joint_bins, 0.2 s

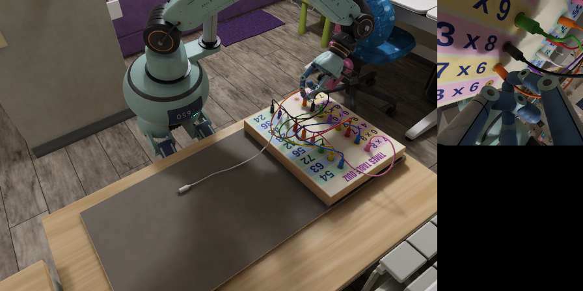R joints -51 43 81 -34 89 160, 349 285 84, 1 -70 -71, -6 -71 70, 13, tips 0 29 102, 6 0 142, -8 1 143. Torso joints 120. Base. Camera 948 -387 780, -61 34 -72, 54 84 -7

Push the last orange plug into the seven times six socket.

128 128 128 128 128 128 24 128 128 128 150 133 140 107 134 140 128 128 128 128
